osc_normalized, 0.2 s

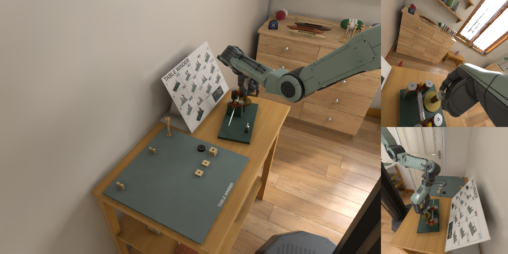R 493 -449 142, -1 0 -100, -68 -74 1, 7, tips 11 43 146, 30 78 151, 8 59 145, -14 51 67. Base. Camera 332 761 976, 26 -70 -66, -94 -34 -2

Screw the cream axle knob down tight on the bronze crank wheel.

[0.001, -0.003, 0.003, 0.002, -0.010, 0.149, 0.58, 0.024, -0.055, 0.008, -0.006, 0.042, -0.005, 0.004, 0.107, 0.010, 0.000, -0.013, 0.032, 0.000, 0.000, 0.000]
